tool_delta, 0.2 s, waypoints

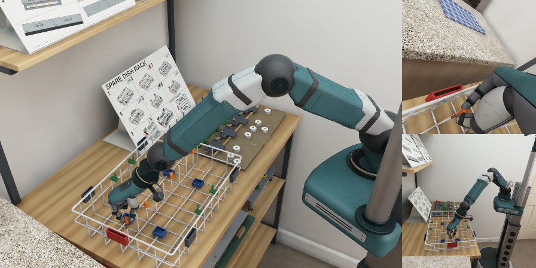R -214 879 811, 0 100 0, -100 0 -4, 1, tips 15 35 124, 16 56 125, 7 45 63. Base. Camera 998, 0 58 81, 100 0 0

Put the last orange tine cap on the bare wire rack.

R501500501500500501499t501507498i501494498m500499501 B500500500
